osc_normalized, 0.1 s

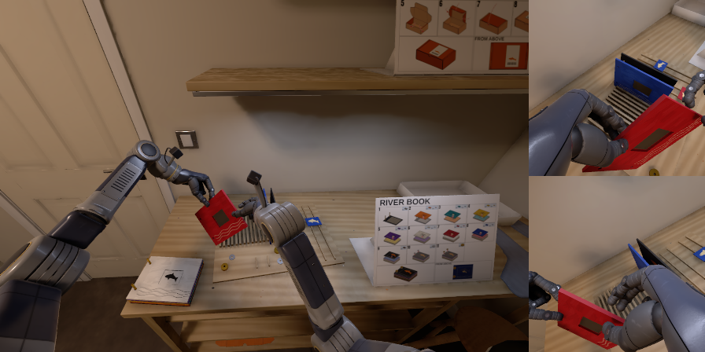R 534 22 253, 38 74 -56, 78 -58 -23, 22, tips 15 28 124, 24 65 125, 6 65 125, -10 40 66, -21 39 60. L 608 127 232, -47 -37 -80, -79 57 21, 1, tips 15 -39 124, 23 -55 126, 7 -55 125, -10 -42 56, -22 -41 51. Base. Camera 123 -9 665, 82 -9 -57, -11 -99 0

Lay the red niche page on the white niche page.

[0.010, 0.023, -0.019, 0.000, 0.000, 0.000, 0.73, 0.000, 0.011, 0.000, -0.003, -0.014, -0.003, 0.000, 0.000, 0.000, 0.000, 0.000, 0.000, 0.000, 0.000, 0.000, 0.000, 0.002, 0.000, 0.000, 0.000, 0.000, 1.00, 0.000, 0.000, 0.000, 0.000, 0.000, 0.000, 0.000, 0.000, 0.000, 0.000, 0.000, 0.000, 0.000, 0.000, 0.000, 0.000, 0.000, 0.000]
